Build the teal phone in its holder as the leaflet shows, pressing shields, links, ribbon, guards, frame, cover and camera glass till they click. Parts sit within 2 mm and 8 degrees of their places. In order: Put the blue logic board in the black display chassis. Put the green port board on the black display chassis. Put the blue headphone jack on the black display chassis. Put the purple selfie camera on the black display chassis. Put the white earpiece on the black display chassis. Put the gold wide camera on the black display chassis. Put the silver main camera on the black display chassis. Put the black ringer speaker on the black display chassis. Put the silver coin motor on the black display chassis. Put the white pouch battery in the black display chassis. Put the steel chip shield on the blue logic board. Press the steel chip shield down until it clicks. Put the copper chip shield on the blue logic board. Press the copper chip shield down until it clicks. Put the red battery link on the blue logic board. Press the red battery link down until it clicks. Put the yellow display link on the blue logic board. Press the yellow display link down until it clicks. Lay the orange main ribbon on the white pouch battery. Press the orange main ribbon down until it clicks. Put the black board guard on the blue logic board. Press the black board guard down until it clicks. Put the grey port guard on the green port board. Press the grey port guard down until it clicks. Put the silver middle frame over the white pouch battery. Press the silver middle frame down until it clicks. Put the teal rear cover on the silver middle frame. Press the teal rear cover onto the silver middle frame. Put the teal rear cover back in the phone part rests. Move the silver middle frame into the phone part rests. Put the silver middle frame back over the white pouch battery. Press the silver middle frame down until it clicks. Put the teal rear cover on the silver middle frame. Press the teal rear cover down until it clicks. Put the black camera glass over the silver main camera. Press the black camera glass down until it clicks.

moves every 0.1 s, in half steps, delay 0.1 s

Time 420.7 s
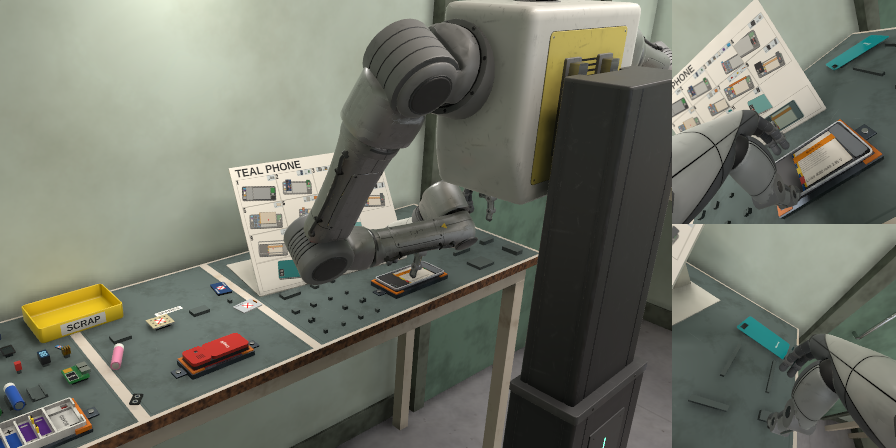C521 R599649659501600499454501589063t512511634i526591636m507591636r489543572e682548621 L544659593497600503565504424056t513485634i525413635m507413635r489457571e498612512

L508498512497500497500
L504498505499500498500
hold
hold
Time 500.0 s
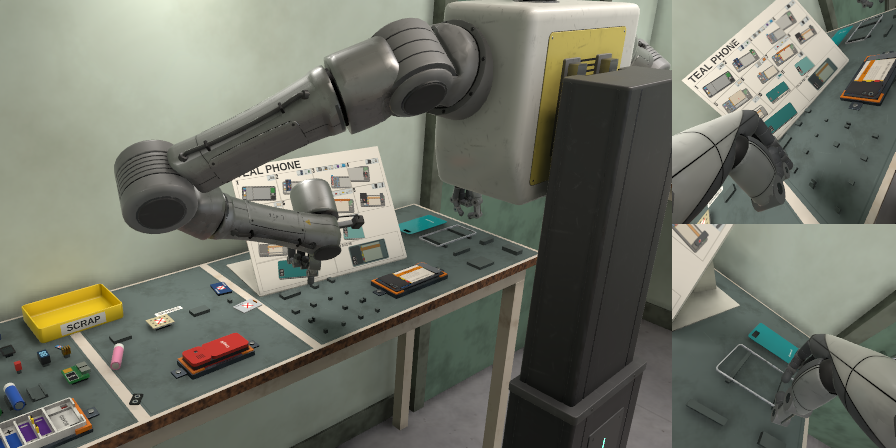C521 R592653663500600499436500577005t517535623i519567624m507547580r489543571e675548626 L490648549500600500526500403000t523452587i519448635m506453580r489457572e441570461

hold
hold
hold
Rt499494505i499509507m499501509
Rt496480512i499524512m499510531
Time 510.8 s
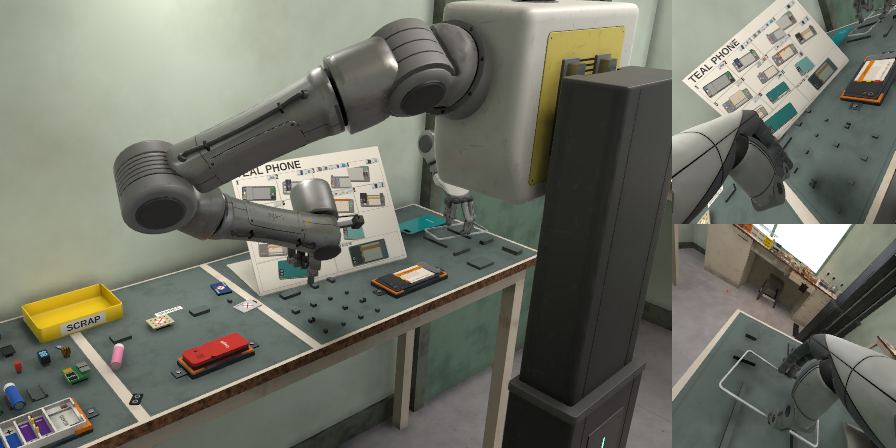C521 R587660660502600500540499408056t513515634i526586635m507589635r489546561e621552646 L491648549500600500526500403000t523452587i519448635m506453580r489457572e441570461

Rt501510499r500501499
hold
R503498495500502500500
R510498484500516500500
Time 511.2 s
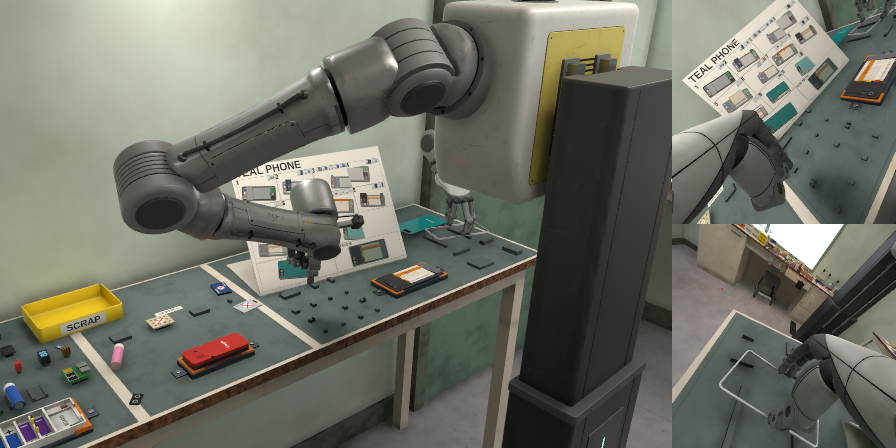C521 R586660660502600499539499408056t513515634i526586635m507589635r489546560e621552646 L490648549500600500526500403000t523452587i519448635m506453580r489457572e441570461

R517498474501532502500
R518498469501540502500
R513498469500540500500
R505498467500540500500e534492496
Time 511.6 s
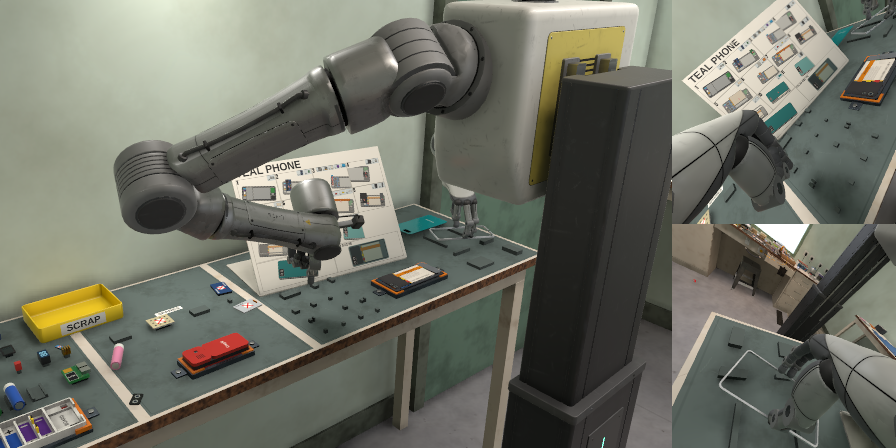C521 R589660654501600499515499401056t513515634i526586635m507589635r489546560e631551645 L491648549500600500526500403000t523452587i519448635m506453580r489457572e441570461

R496498468501542502500
R489498466501542502500
R485498465500542500500
R481496466500540500500
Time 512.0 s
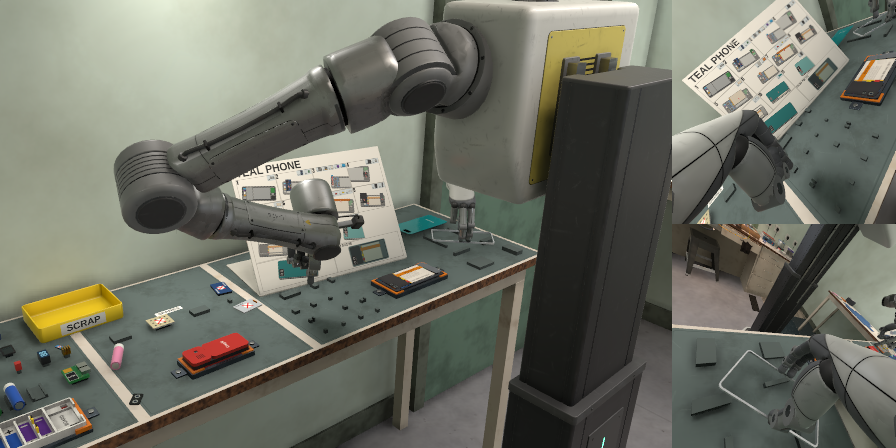C521 R587660648502600500485500401056t513515634i526586635m507589635r489546560e638550644 L490648549500600500526500403000t523452587i519448635m506453580r489457572e441570461

R479498467501540502500
R477498467501540502500
R477498465501542502500
R475498466501540502500
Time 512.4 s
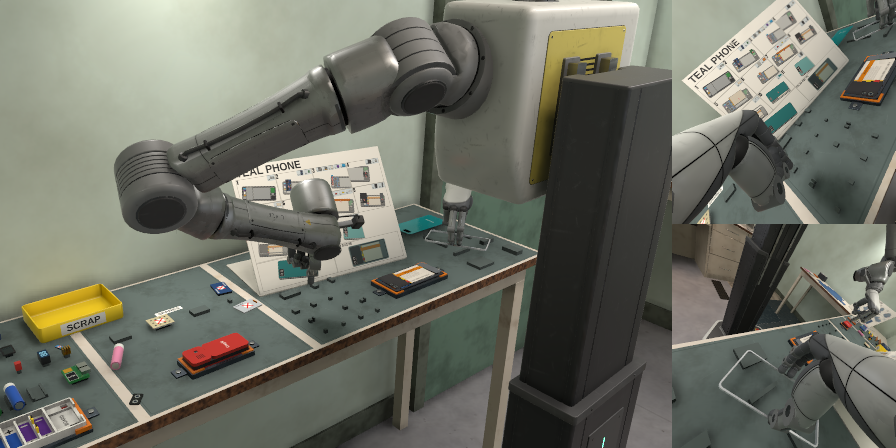C521 R582660641501600500458500409056t513515634i526586635m507589635r489546560e644549642 L490648549500600500526500403000t523452587i519448635m506453580r489457572e442570461

R477498467501540502500
R477498467501540502500
R477496465501542502500
R477498465501540502500
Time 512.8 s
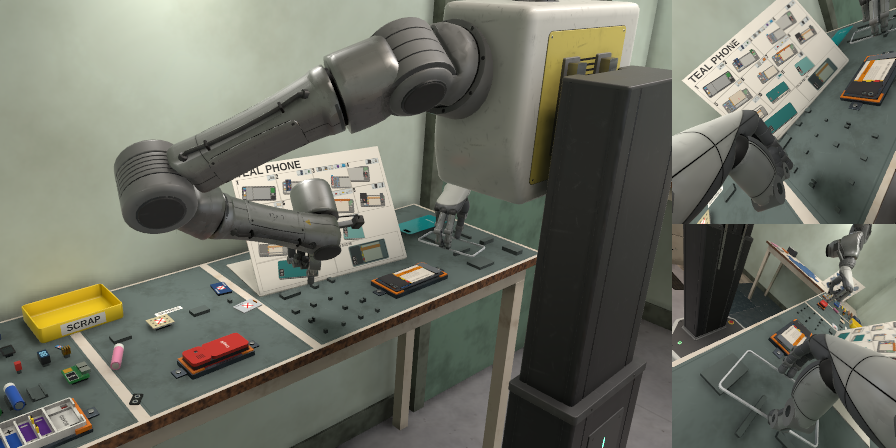C521 R577660635501600500433501426056t513515634i526586635m507589635r489546560e649549641 L490648549500600500526500403000t523452587i519448635m506453580r489457572e441570461

R477498465501540502500
R477498467500540500500
R477498467500540500500
R477498465501540502500
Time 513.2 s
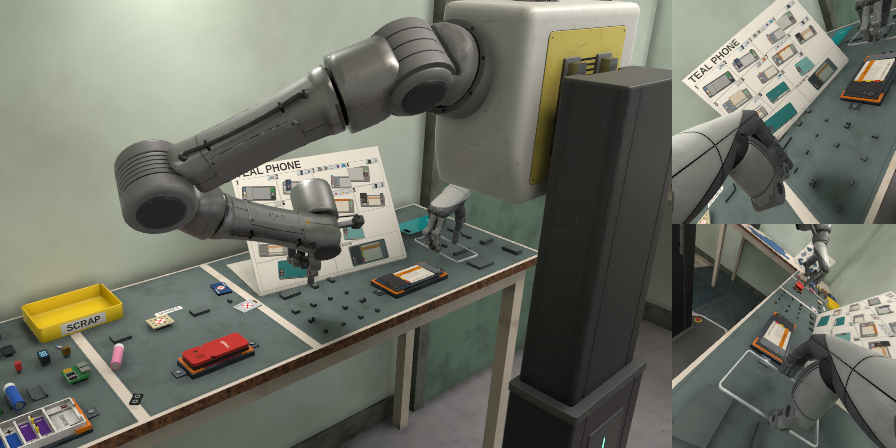C521 R572660629501600499415501448056t513515634i526586635m507589635r489546560e651549640 L490648549500600500526500403000t523452587i519448635m506453580r489457572e441570461

R477498465501540502500
R477498465501542502500
R477498465501540502500
R477498465502540501500
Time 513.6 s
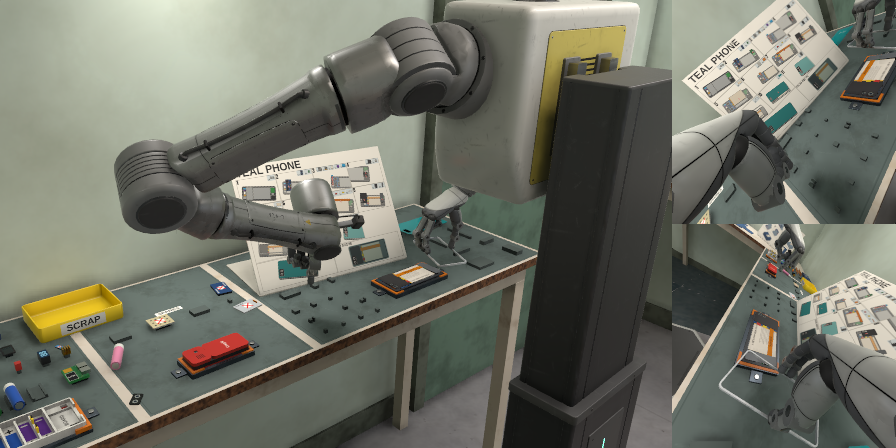C521 R567660622500600499403500475056t513515634i526586635m507589635r489546560e652549639 L490648549500600500526500403000t523452587i519448635m506453580r489457572e441570461

R477498467502540499500
R477498467500540500500
R477498465501540502500
R477498465501540502500
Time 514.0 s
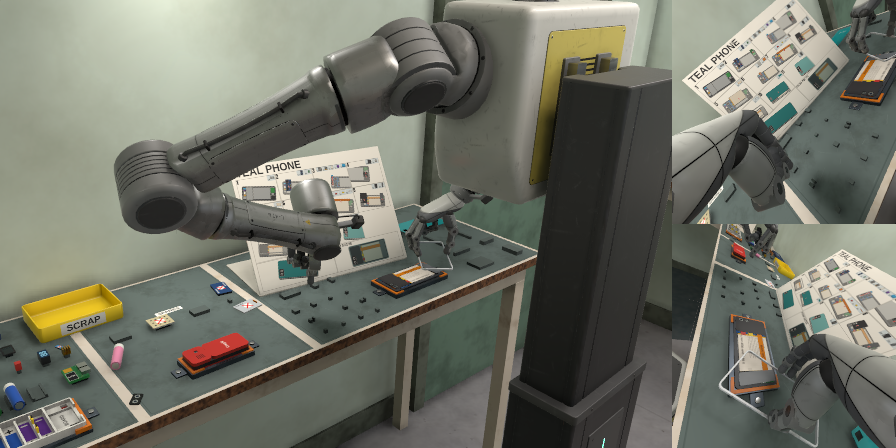C521 R562660616500600499400500504056t513515634i526586635m507589635r489546560e648552640 L490648549500600500526500403000t523452587i519448635m506453580r489457572e441570461

R477498465501540502500
R477498467500540500500
R476498468502540499500
R477498467502540499500e469548493
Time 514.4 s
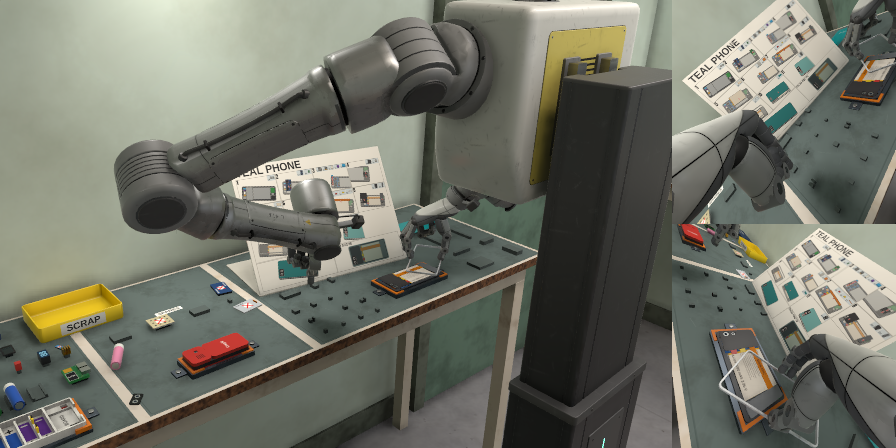C521 R557660609500600499405500532056t513515634i526586635m507589635r489546560e644560639 L490648549500600500526500403000t523452587i519448635m506453580r489457572e441570461

R477500465502540501500e467554489
R477498465501540502500e466556485
R477498467501542502500e464562479
R476500468500542500500
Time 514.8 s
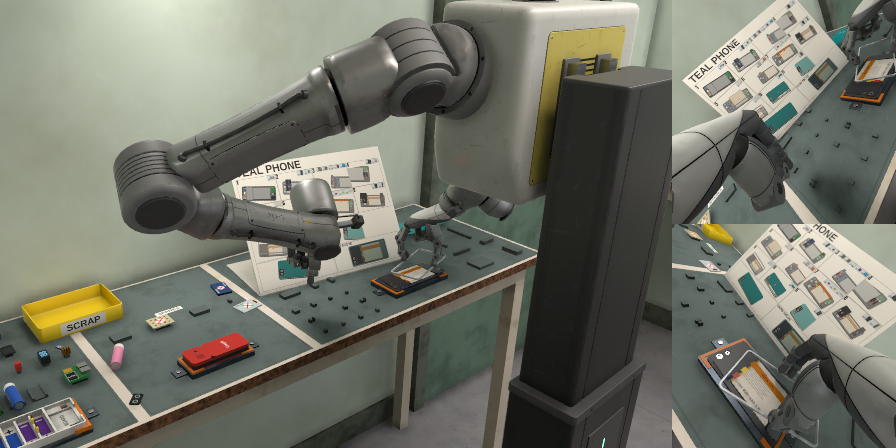C521 R552659603499600499419500558056t513515634i526586635m507589635r489546560e637571636 L490648549500600500526500403000t523452587i519448635m506453580r489457572e441570461

R477502467502538499500
R482500474502530499500
R488500481500522500500
R493502490501512502500
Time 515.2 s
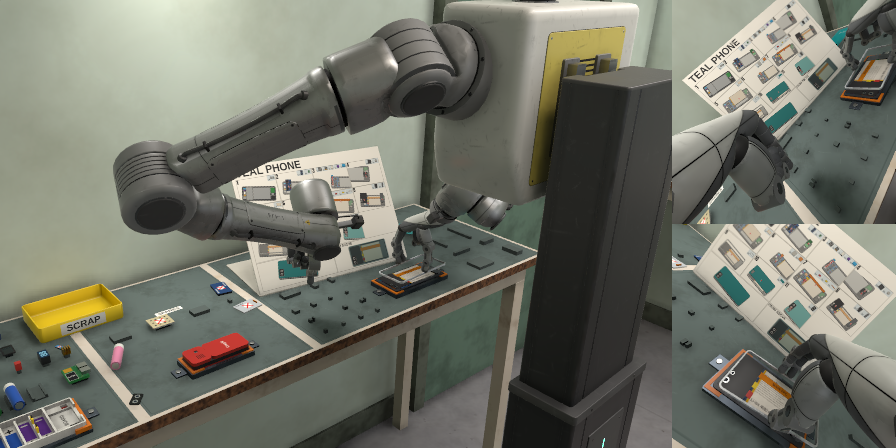C521 R548660598499600499434500575056t513515634i526586635m507589635r489546560e632582632 L490648549500600500526500403000t523452587i519448635m506453580r489457572e441570461

R496504495501506502500
R499504498502502499500
R501504498
hold
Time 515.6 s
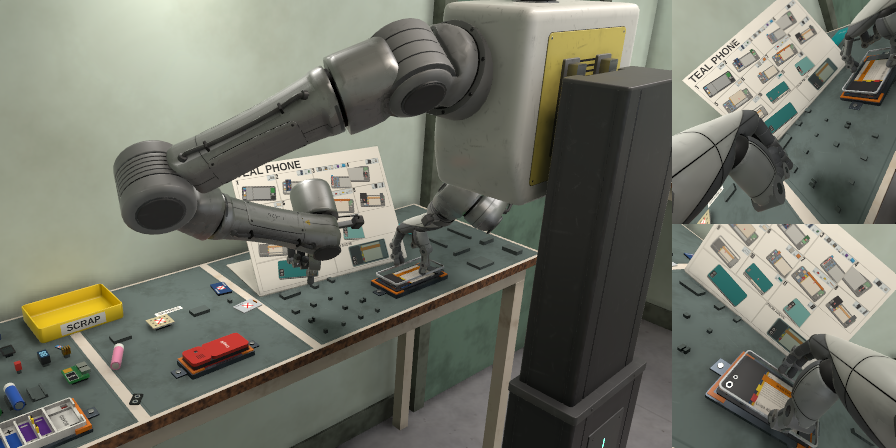C521 R548661597499600500436500577056t513515634i526586635m507589635r489546560e631584630 L490648549500600500526500403000t523452587i519448635m506453580r489457572e441570461

hold
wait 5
R502498501
hold
hold
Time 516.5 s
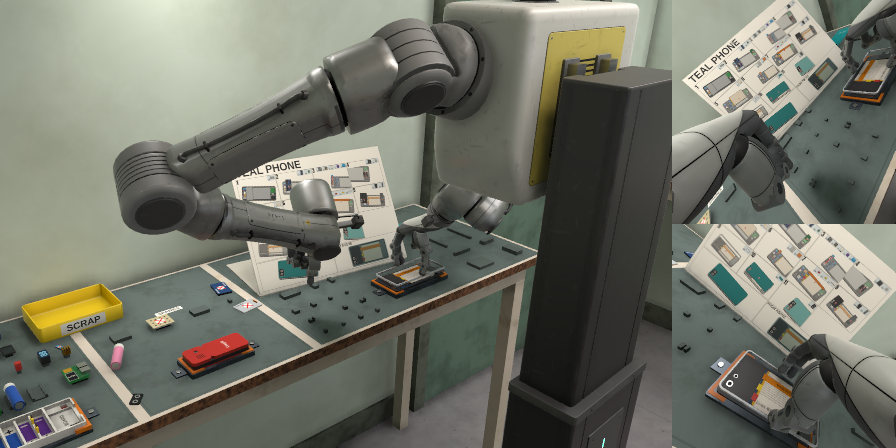C521 R548661597499600500436500577056t513515634i526586635m507589635r489546560e631584630 L490648549500600500526500403000t523452587i519448635m506453580r489457572e441570461

hold
R500504500501502502500
R499508498e496502499
R501510498e494502500
R501506498
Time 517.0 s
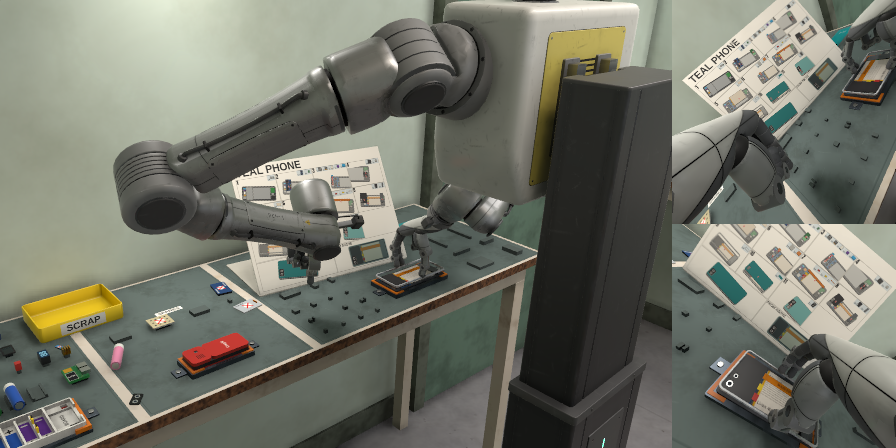C521 R548663597498600500437499577056t513515634i526586635m507589635r489546560e630584630 L490648549500600500526500403000t523452587i519448635m506453580r489457572e441570461

hold
R500500500
hold
hold
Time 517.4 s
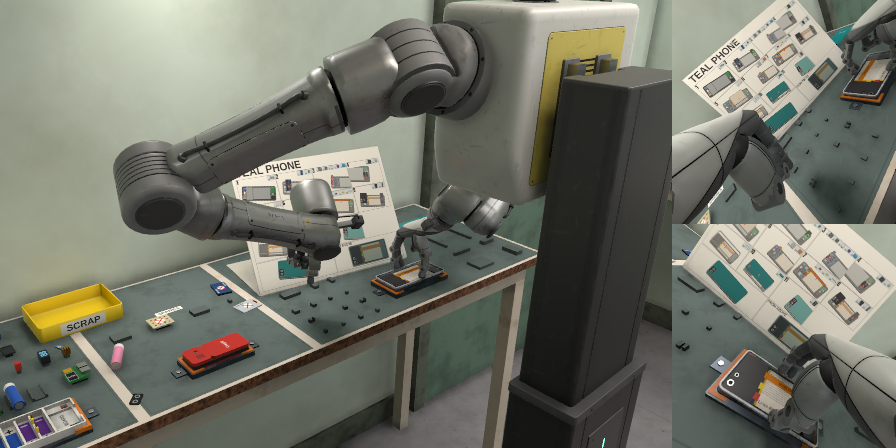C521 R548663598498600500437499577056t513515634i526586635m507589635r489546560e630585630 L490648549500600500526500403000t523452587i519448635m506453580r489457572e441570461

hold
R501498498502500501500
R503498495
R503502495
hold
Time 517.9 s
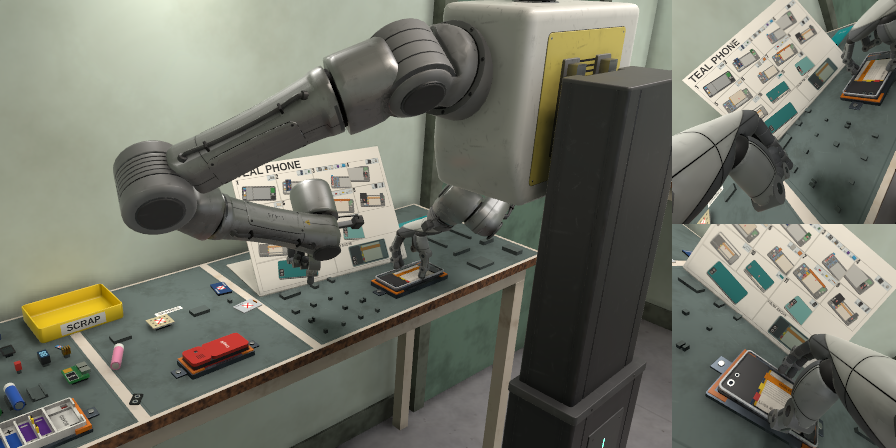C521 R548663597498600501437498577056t513515634i526586635m507589635r489546560e630585629 L490648549500600500526500403000t523452587i519448635m506453580r489457572e441570461

R502502499
R502502499
hold
hold
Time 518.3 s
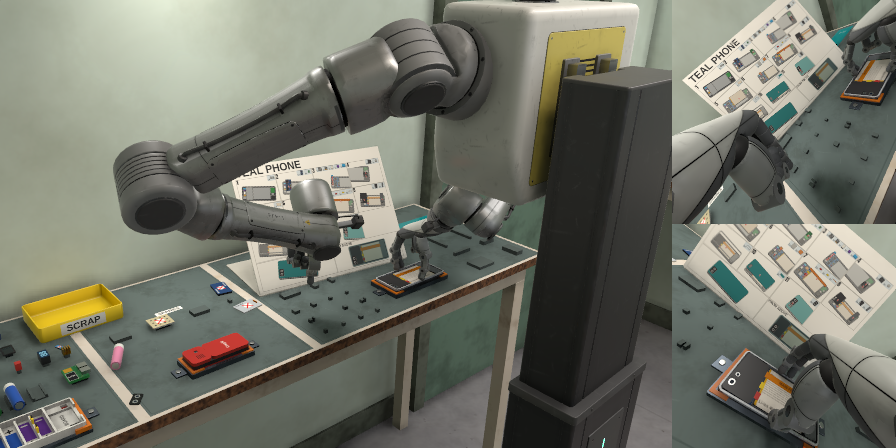C521 R548664597498600501437498577056t513516634i526586635m507589635r489546560e630586629 L490648549500600500526500403000t523452587i519448635m506453580r489457572e441570461

Rt501512499m500495499
R502502499t501512498i500494499
Rt500509499i500496499m500496499r500499502
Rt500502500i500501500m500498500r500499506
Rt499497500i500503500m500500501r500496508
Rr500497508
Rt499496500r500499506
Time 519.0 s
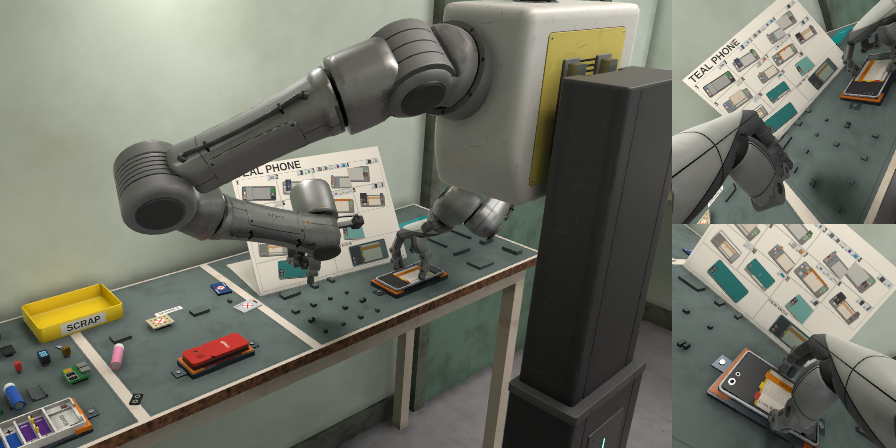C521 R548664597498600501437498577058t513515634i526588635m507589636r489543568e630586629 L490648549500600500526500403000t523452587i519448635m506453580r489457572e441570461

R502500499
R502496499t499496500m500501499
R502492499t500500501i500498500m500498499
R500492500500506500500t500506500m500497499
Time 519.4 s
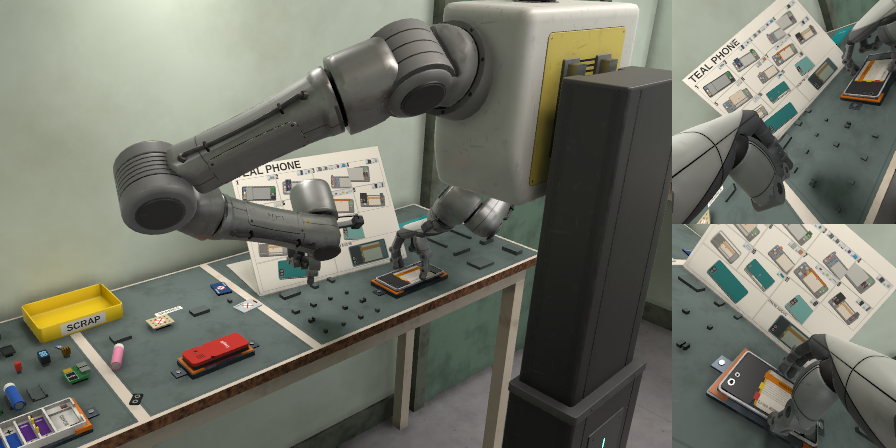C521 R548663597498600501437498577061t512512634i526589635m507589635r489544571e630585629 L490648549500600500526500403000t523452587i519448635m506453580r489457572e441570461

R499496498499512498500t501512499i499495500m500495500r500500497
R499498498499510498500t500500499i500499500m500500501r500499500
R501500498t500497500r500500501
hold
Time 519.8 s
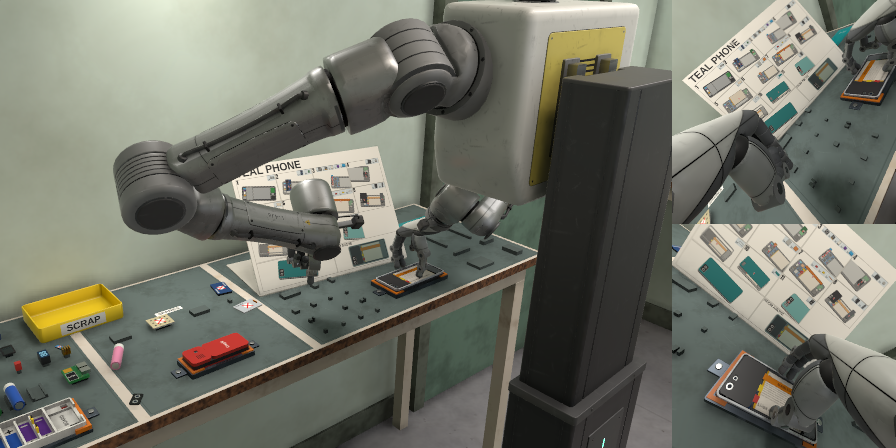C521 R547663597499600501441499581054t513516634i526586635m507587636r489543571e630587628 L490648549500600500526500403000t523452587i519448635m506453580r489457572e441570461

hold
hold
R502502499502500499500
R502504499
R501506498
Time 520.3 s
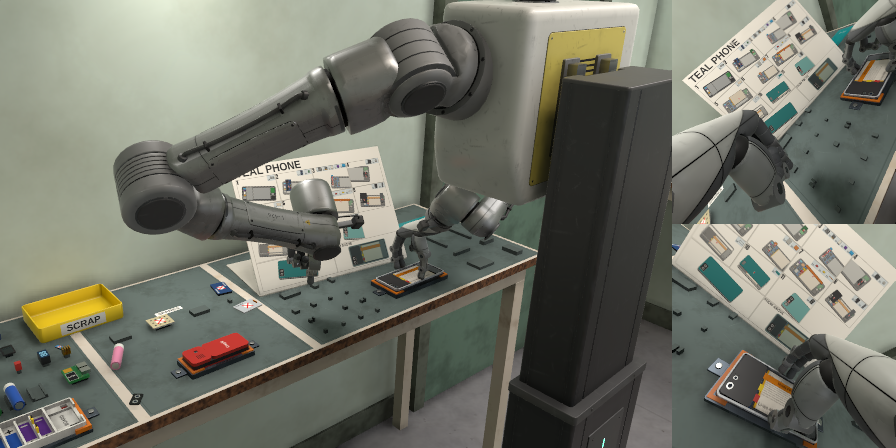C521 R548663597499600502441498581056t513515634i526587635m507587636r489544572e629587628 L490648549500600500526500403000t523452587i519448635m506453580r489457572e441570461

R501508498
R501512498e494500500
R502518499
R502522499
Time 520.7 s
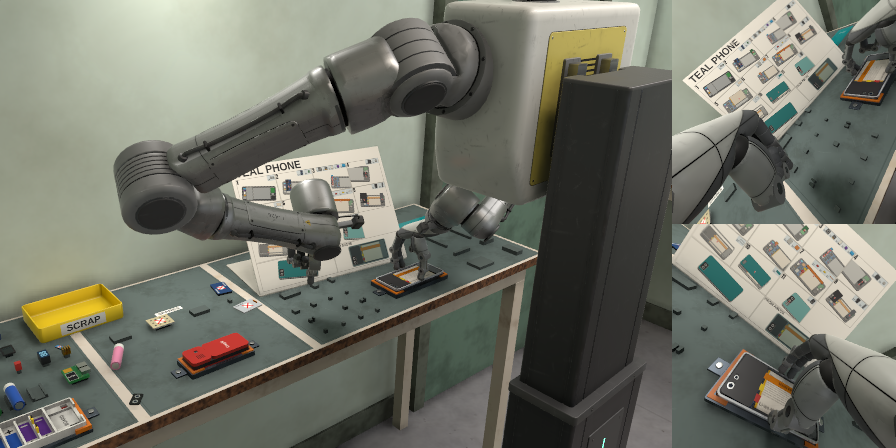C521 R547664597499600502441497581056t513514634i526587635m506587635r489544572e629587628 L490648549500600500526500403000t523452587i519448635m506453580r489457572e441570461

R504526499m500500501
R504528499
R506530498t500502501
Rm501501502
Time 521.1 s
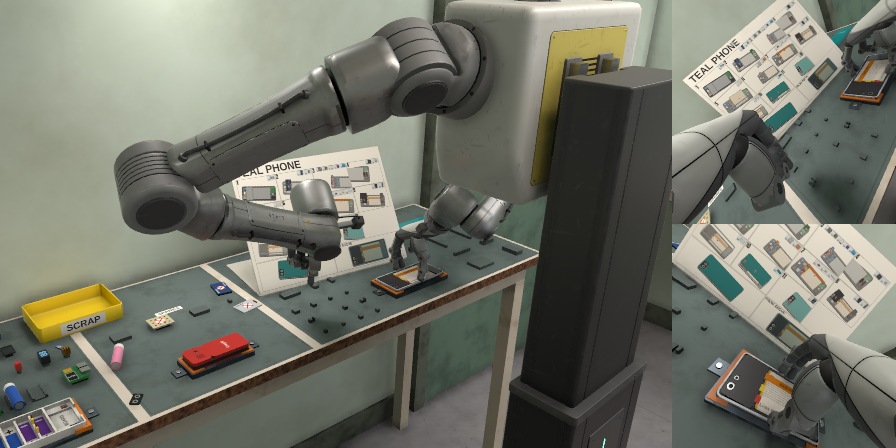C521 R547664598499600502441498581057t512513633i526587635m506586634r489544572e628587628 L490648549500600500526500403000t523452587i519448635m506453580r489457572e441570461

Rt500503501
Rm501501503
Rt501504501
hold
Rm501502504
hold
R505524496t501505500
R505520496m502503503
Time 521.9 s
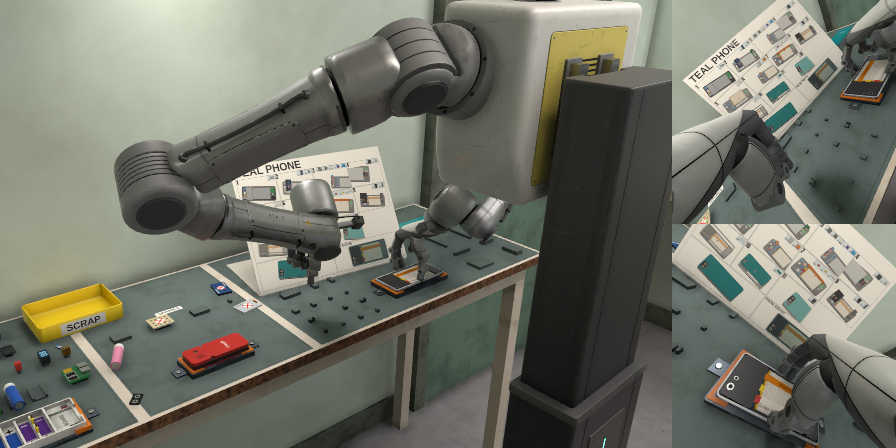C521 R547664597499600502441498581057t512513634i526587635m506586635r489544572e628587628 L490648549500600500526500403000t523452587i519448635m506453580r489457572e441570461

R506514498m502503503
R506508498
R504504499t501505500m501503503
R503500497
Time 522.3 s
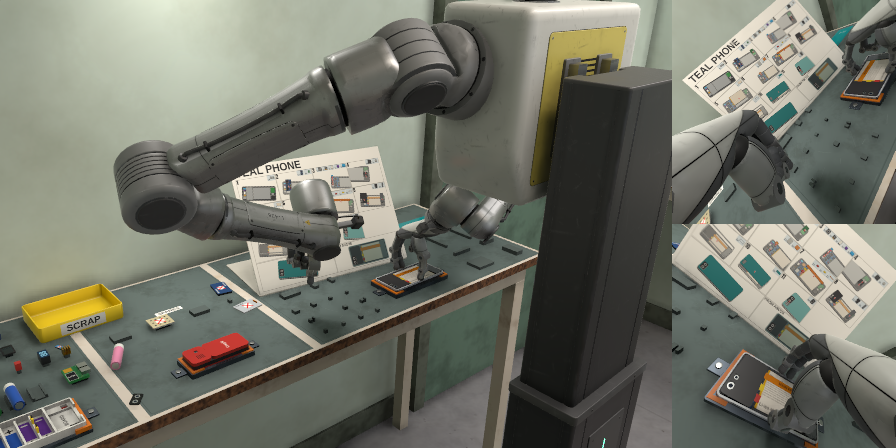C521 R547664597499600503442497581055t513515634i526587635m508587636r489544572e629588628 L490648549500600500526500403000t523452587i519448635m506453580r489457572e441570461

R504496499
R502494499t500503500e496492507
Rt500499500m500502500
Rt499497500m499500498
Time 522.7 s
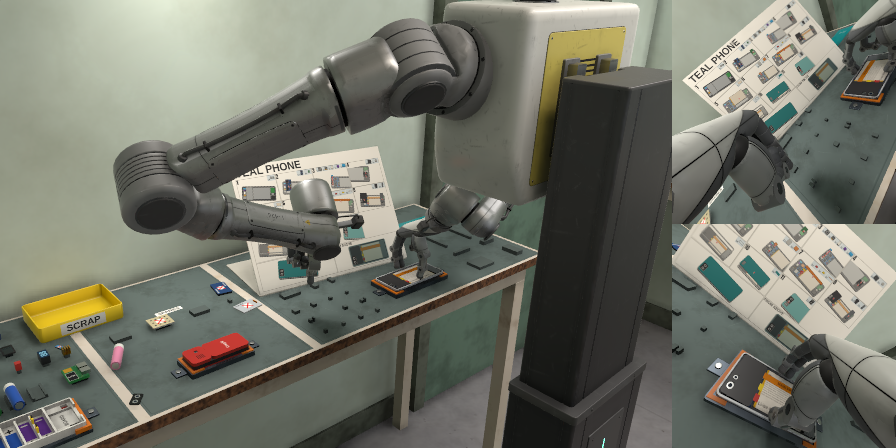C521 R548663597499600502441498581053t513518634i526587635m508589638r489544572e629587629 L490648549500600500526500403000t523452587i519448635m506453580r489457572e441570461

Rm499498498
Rt500497500m499498498
hold
hold
R508486512t499497500i500503500m500503500
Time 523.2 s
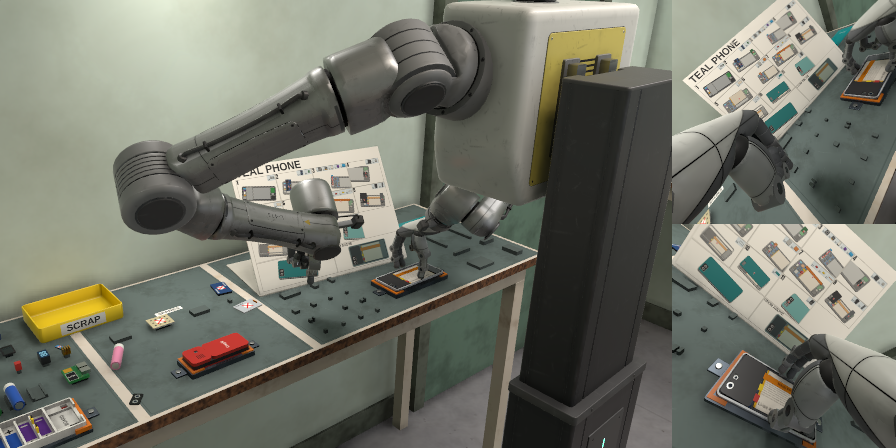C521 R548663597499600502441498581056t513515634i526587635m507587635r489544572e629587629 L490648549500600500526500403000t523452587i519448635m506453580r489457572e441570461

R516476531t499496500i500504500m500504500
R529478562e540444529
R541488588500498500500e554428532
R548492602e563422529
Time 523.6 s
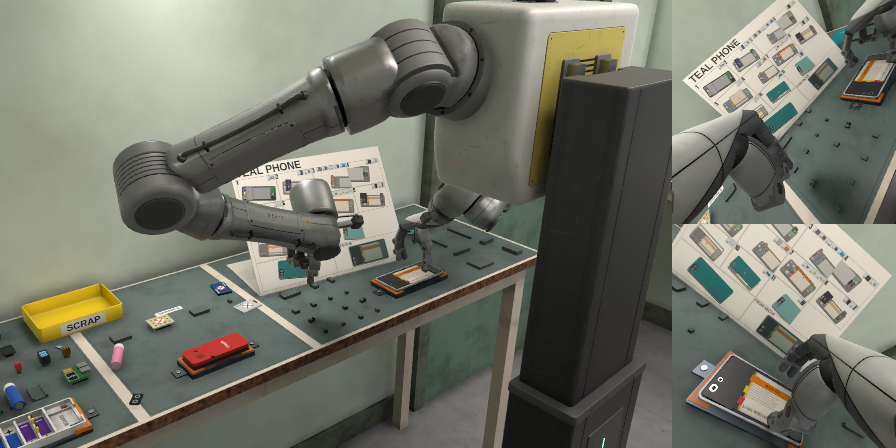C521 R552659606499600502441498581063t512511634i526590635m507591635r489544572e637577633 L490648549500600500526500403000t523452587i519448635m506453580r489457572e441570461

R551494604500498500500e561424523
R551494604500498500500e556424518
R550494602e552430511
R548494602500498500500e548436506
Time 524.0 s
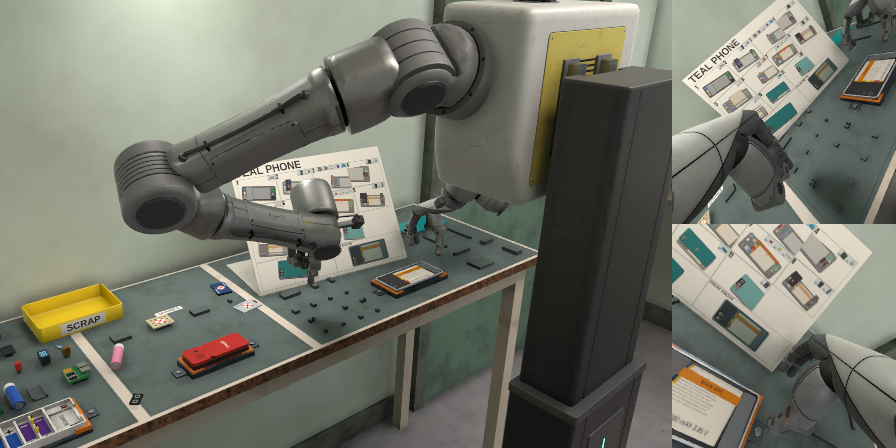C521 R562658627500600501440499580063t512511634i526590635m507591635r489544572e649562637 L490648549500600500526500403000t523452587i519448635m506453580r489457572e441570461

R548494602e542444502
R548494602500498500500e535452500
R550494602501498502500e531454499
R550494602501498502500
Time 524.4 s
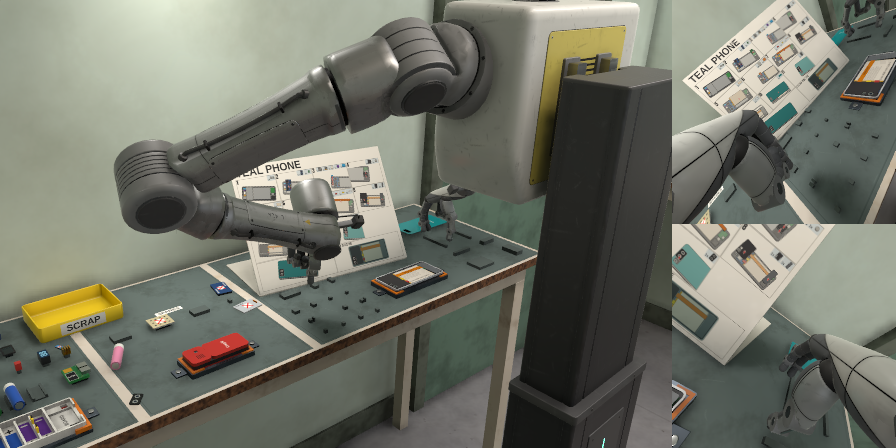C521 R572658649500600501439499579063t512511634i526590635m507591635r489544572e657551637 L490648549500600500526500403000t523452587i519448635m506453580r489457572e441570461

R546494601500498500500
R528496604500498500500
R501494604
R467496598502498499500e450502522
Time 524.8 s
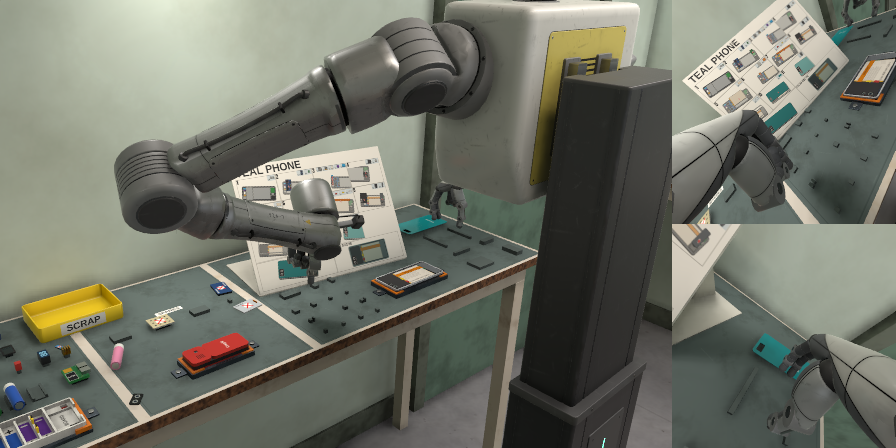C521 R580657671499600500437499578063t512511634i526590635m507591635r489544572e658547637 L491648549500600500526500403000t523452587i519448635m506453580r489457572e441570461

R443496586502498499500e431506527
R443496566e432506525
R460496541e454508514
R480496523502500499500e469506509
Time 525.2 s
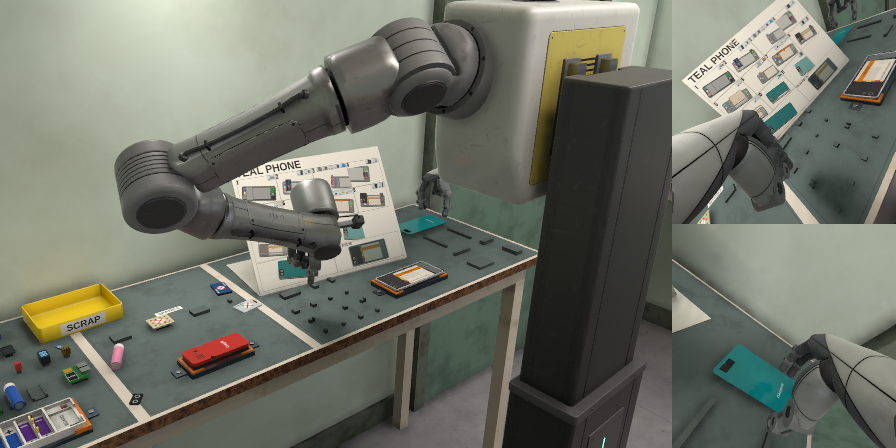C521 R570657687499600500436500577063t512511634i526590635m507591635r489544572e646548642 L490648550500600500526500403000t523452587i519448635m506453580r489457572e441570461

R489496512
R494498506
hold
hold
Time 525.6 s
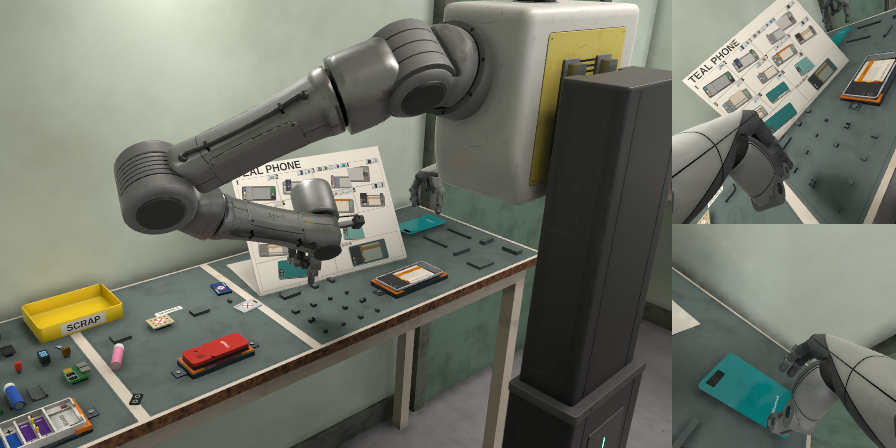C521 R568657690499600501436499577063t512511634i526590635m507591635r489544572e644548643 L491648549500600500526500403000t523452587i519448635m506453580r489457572e441570461

hold
hold
hold
hold
hold
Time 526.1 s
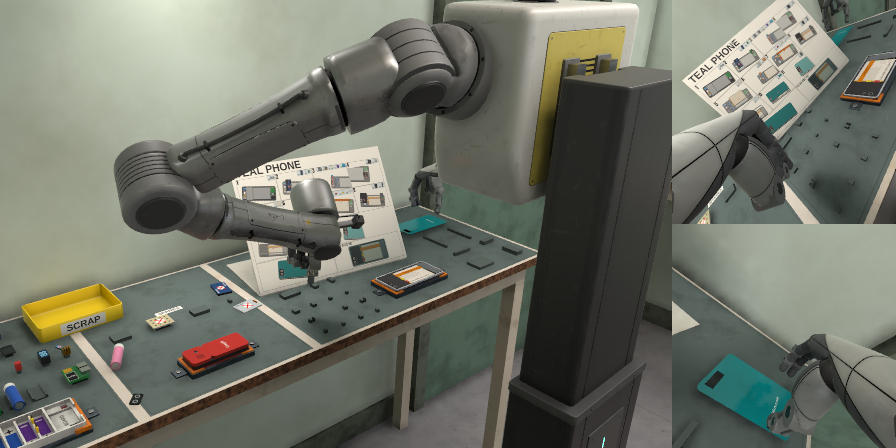C521 R568657690500600501436499577063t512511634i526590635m507591635r489544572e644548643 L490648549500600500526500403000t523452587i519448635m506453580r489457572e441570461

hold
hold
R499496496
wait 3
R493508492501498502500
R485520486
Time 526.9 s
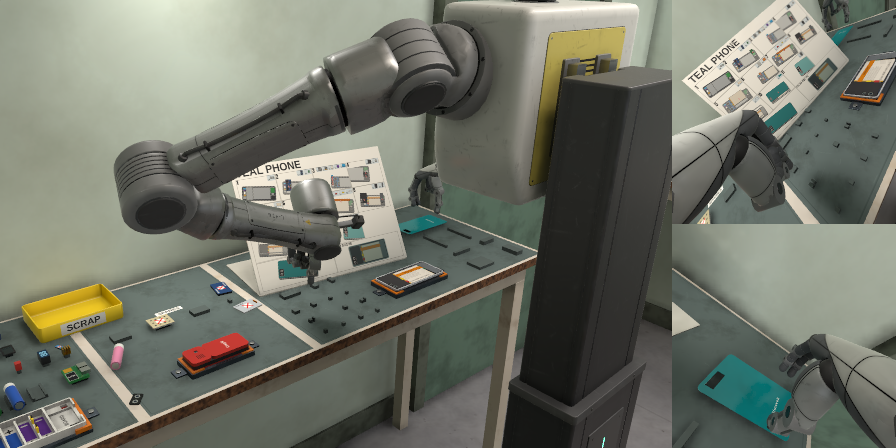C521 R567657690499600501436499577063t512511634i526590635m507591635r489544572e644549643 L490648549500600500526500403000t523452587i519448635m506453580r489457572e441570461

R478534477502498501500
R477540478
R484536482
R495522491500500500500
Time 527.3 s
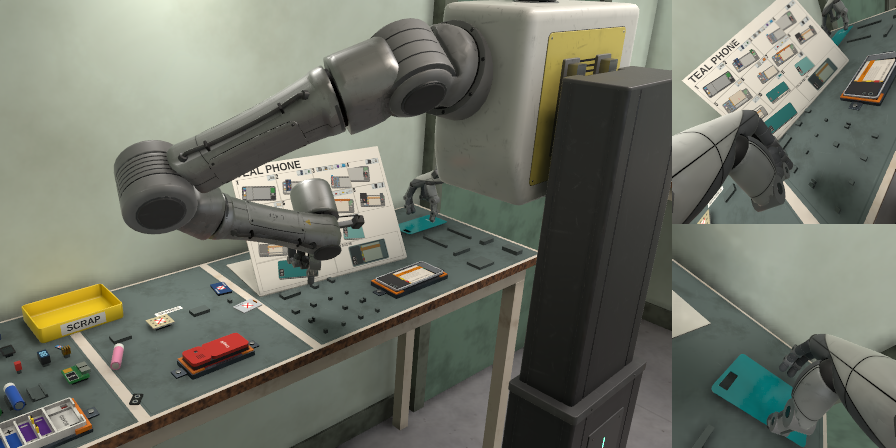C521 R563664687499600502435498576063t512511634i526590635m507591635r489544572e641557641 L490648549500600500526500403000t523452587i519448635m506453580r489457572e441570461

R501512498
R501506498
hold
hold
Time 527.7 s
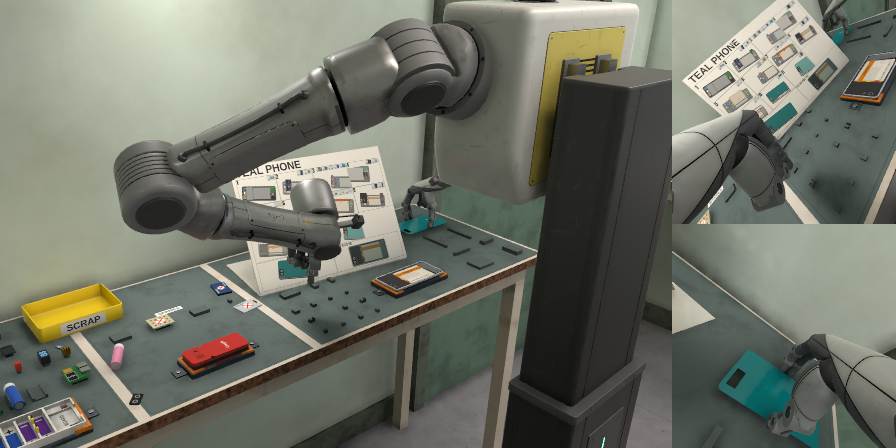C521 R563667686499600501435498576064t512511634i526591635m507591635r489544572e641558641 L490648549500600500526500403000t523452587i519448635m506453580r489457572e441570461

hold
Rt501504500i500496500m500496500
Rt501506500i500495500m500495500
Ri500499500m500499500
Ri500502500m500501500
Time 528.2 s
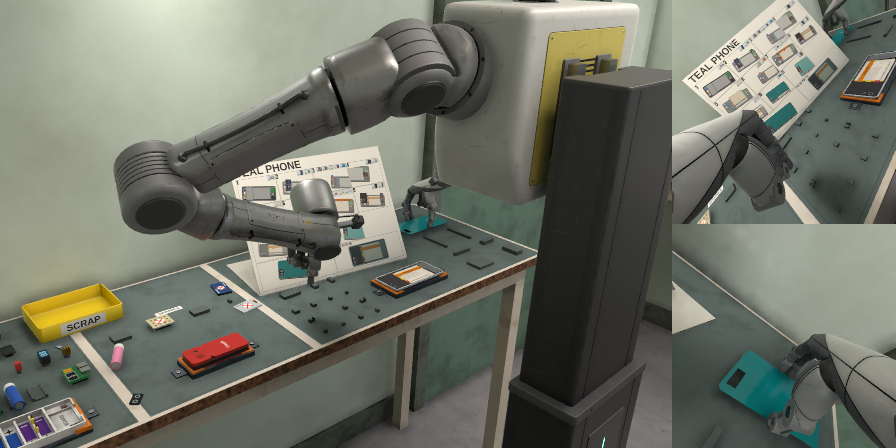C521 R563667686499600501435498576059t512513634i526588635m507589635r489544572e641558641 L490648549500600500526500403000t523452587i519448635m506453580r489457572e441570461

hold
Rt501504500m500501500
Rt501505500
hold
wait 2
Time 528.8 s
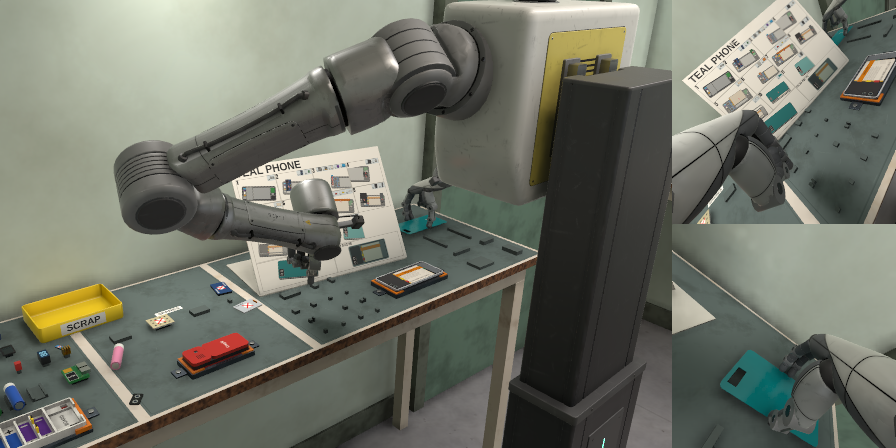C521 R563667686499600501435498576060t513514634i526590635m507590635r489544572e641558641 L490648549500600500526500403000t523452587i519448635m506453580r489457572e441570461

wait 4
Rt500499500
Rt500504500i500497500m500498500r500500499
Rt500509499i500495500m500496499r500500497
Rt501510499
R499500498t501509499i499496500m500496499r500500497
R499498498t500509499r500500497
R499492498t500509499r500500497
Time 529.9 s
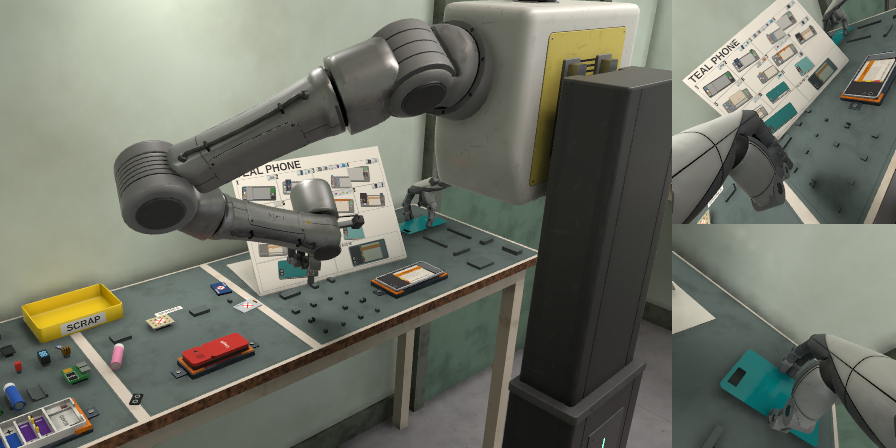C521 R563667686499600501435498576056t513516634i525587635m507590635r489544568e641558641 L490648549500600500526500403000t523452587i519448635m506453580r489457572e441570461

R499484498t500508500i500497500r500500497
R503476497t500508500r500500497
R506468494t500508499m500495500r500501497
R515468481
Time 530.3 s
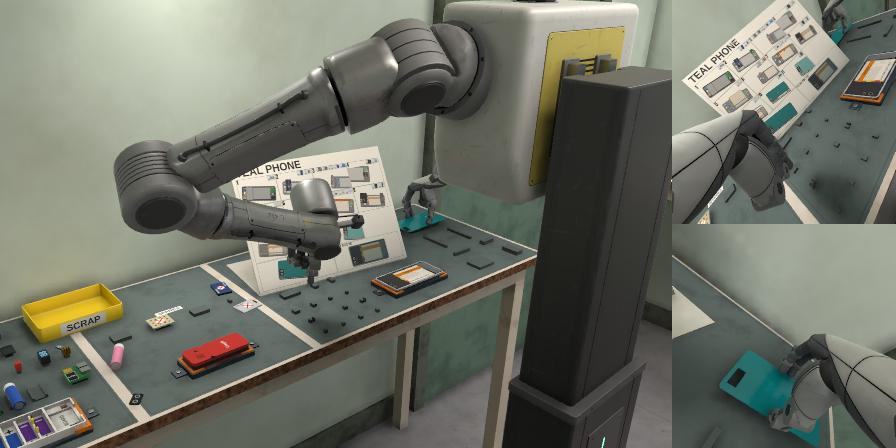C521 R563663686499600502435498576056t513516634i526587635m507590635r489544564e642555641 L490648549500600500526500403000t523452587i519448635m506453580r489457572e441570461

R530476462t500508499r500501497e530476497
R551488441e547480490
R565496424
R570500416498500501500t500508499r500501499
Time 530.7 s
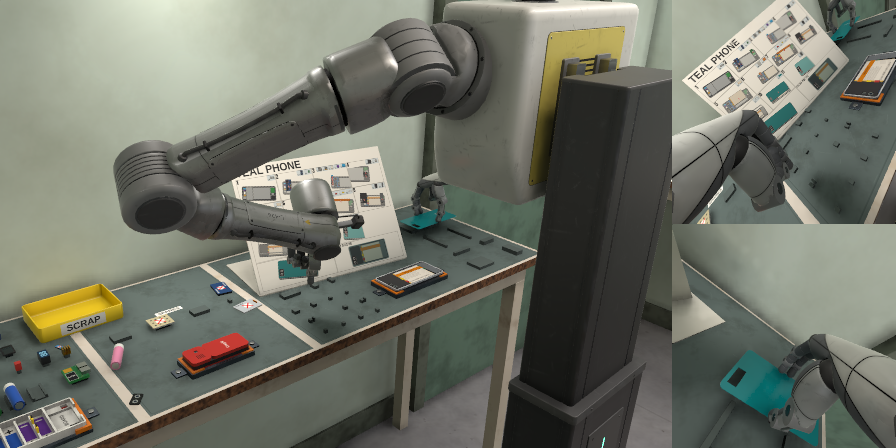C521 R572660675499600502435498576056t513516634i526587636m507590636r489545561e652550639 L490648549500600500526500403000t523452587i519448635m506453580r489457572e441570461

R567498413
R547500406
R511500400e516502491
R479500398
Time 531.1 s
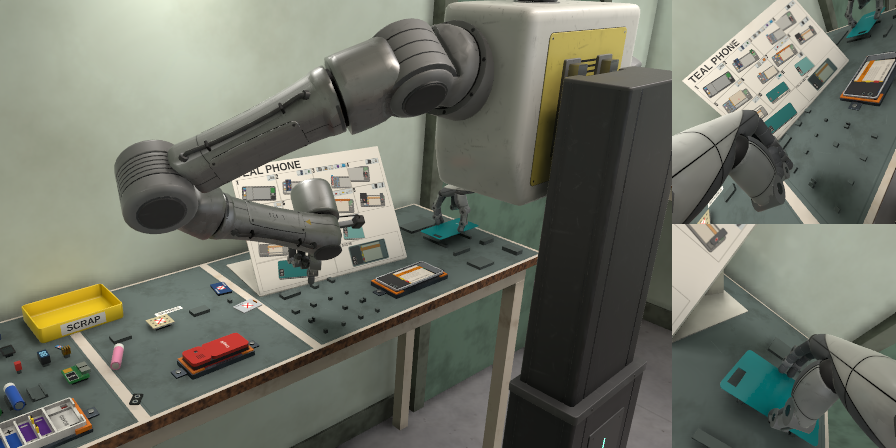C521 R581660656498600502436498576056t513516634i526587636m507590636r489546561e662550634 L491648549500600500526500403000t523452587i519448635m506453580r489457572e441570461

R457498400498500499500
R449500403
R445498402e458546507
R447500401e451552504
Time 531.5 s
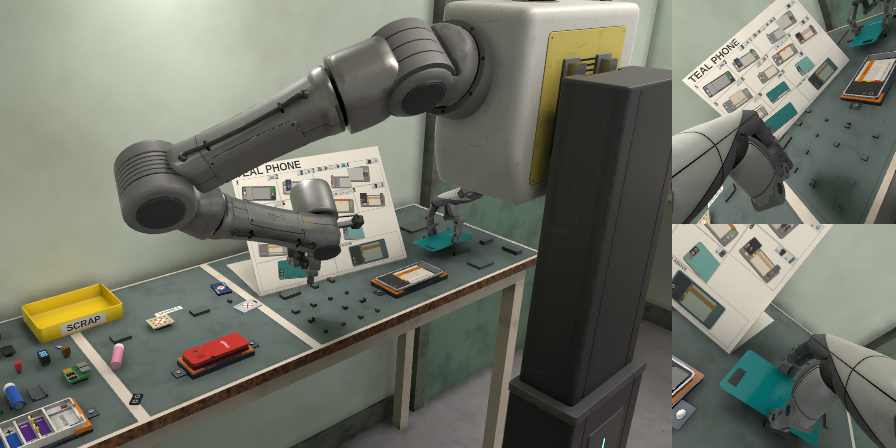C521 R571660637499600501436499577056t513516634i526587636m507590636r489546561e657557635 L490648549500600500526500403000t523452587i519448635m506453580r489457572e441570461

R447498403e448556501
R447498403e444562496
R446498404e439566491
R446500404e433568487
